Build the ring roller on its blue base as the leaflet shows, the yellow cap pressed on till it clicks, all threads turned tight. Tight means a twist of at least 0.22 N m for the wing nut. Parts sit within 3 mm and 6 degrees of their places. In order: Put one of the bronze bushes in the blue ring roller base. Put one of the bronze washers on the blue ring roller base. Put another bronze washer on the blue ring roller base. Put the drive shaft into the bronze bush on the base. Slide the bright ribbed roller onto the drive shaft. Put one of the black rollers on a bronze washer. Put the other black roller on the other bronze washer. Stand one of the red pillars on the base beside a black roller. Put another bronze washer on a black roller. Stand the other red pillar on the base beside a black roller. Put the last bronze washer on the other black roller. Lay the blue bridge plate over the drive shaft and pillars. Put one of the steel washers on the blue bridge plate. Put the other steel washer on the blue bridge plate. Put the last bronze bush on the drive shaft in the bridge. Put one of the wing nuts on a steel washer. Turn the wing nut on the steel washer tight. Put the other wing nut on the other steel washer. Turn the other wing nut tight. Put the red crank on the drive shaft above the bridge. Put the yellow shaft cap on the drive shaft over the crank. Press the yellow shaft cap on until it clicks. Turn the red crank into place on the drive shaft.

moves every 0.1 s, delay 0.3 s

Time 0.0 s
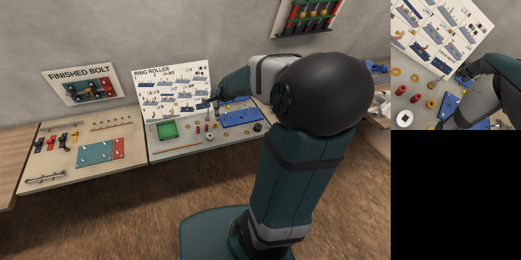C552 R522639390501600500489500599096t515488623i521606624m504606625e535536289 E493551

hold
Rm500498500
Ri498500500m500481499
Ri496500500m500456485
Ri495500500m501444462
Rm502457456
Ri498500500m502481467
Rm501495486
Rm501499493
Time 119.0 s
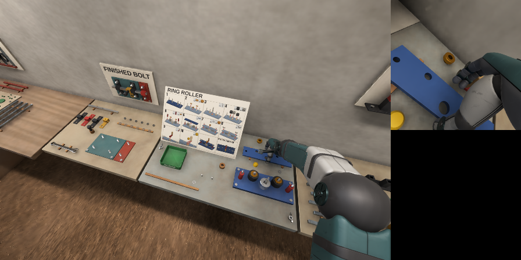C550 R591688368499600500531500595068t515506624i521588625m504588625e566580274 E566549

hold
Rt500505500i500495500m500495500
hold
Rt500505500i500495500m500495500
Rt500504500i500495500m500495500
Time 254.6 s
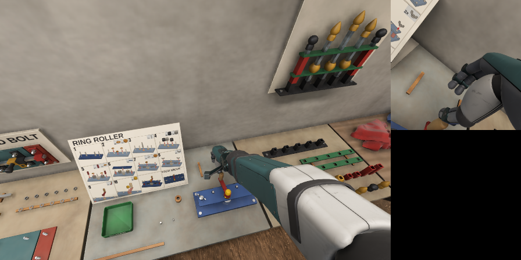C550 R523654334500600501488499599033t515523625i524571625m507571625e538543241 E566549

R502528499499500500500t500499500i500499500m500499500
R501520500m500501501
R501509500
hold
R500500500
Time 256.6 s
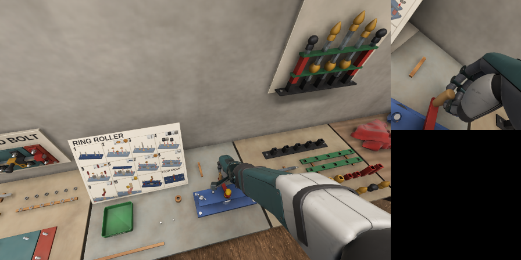C550 R528663330500600500491500600007t515536623i524563625m506554622e539544244 E566549

R500499500t501502499i499496499m501503501
Rt501501500
R500499499t501501500i499497500m500503502
Rm500502501
Rm500501501
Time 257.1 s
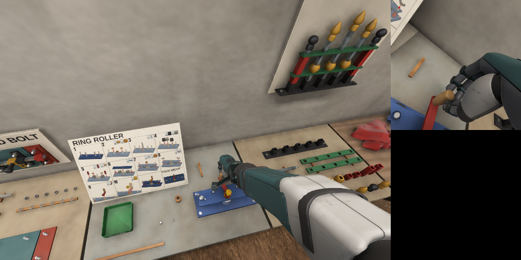C550 R528662329500600500491500600010t515534623i524562625m506556623e539544243 E566549

R500500499
Rt501502500
Rt501501500
hold
Ri500498499
R501500500t501500500m500501500
R503500500500501500500
R504500501
R504501501500501500500
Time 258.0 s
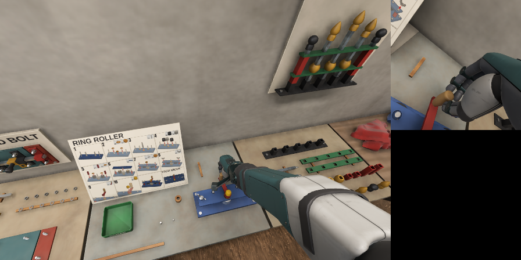C550 R528662329500600500491500600012t515533624i524562626m506558625e539544243 E566549

R503501500
R502500500
hold
hold
hold
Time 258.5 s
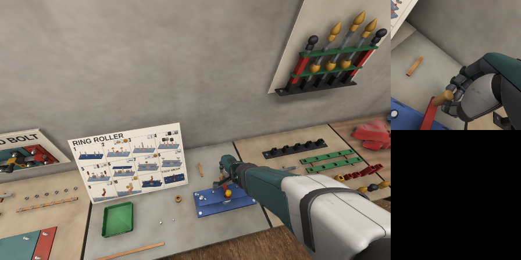C550 R529663330500600500492500600013t516533624i524562625m506559625e540544243 E566549

R500501500
R500502499i500499500
R500502499
Rt500499500i500501500m500501500
Rt500496500i500503500m500504500
Rt500494500i500505500m500506500
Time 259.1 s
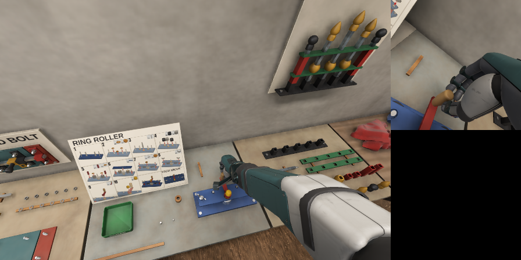C550 R530663329500600500492500600013t516533624i524563626m506559625e540544243 E566549

Rt500494500i500506499m500507500
Ri500504499
Ri499500500
R500498500
R500493500
